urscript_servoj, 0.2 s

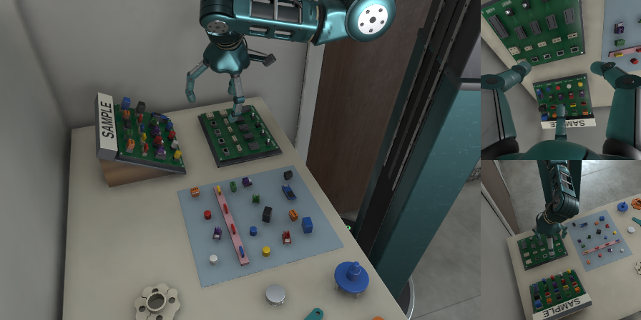R joints -9 -5 105 -38 -110 -63, 369 -27 910, 19 -2 -98, 40 91 7, 106, tips 0 -61 153, 53 31 152, -53 31 152. Torso joints 839. Base. Camera 274 686 1370, 5 -74 -67, -100 -6 0
servoj([-0.1546, -0.0829, 1.8358, -0.6572, -1.9156, -1.1032])
rq_move(72)
set_thumb([0.000, -0.061, 0.153])
set_index([0.053, 0.031, 0.152])
set_middle([-0.053, 0.031, 0.152])
set_torso([0.839])
set_base([0.000, 0.000, 0.0000])

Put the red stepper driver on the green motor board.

servoj([-0.1557, -0.0851, 1.8383, -0.6575, -1.9152, -1.1017])
rq_move(71)
set_base([0.000, 0.000, -0.0007])
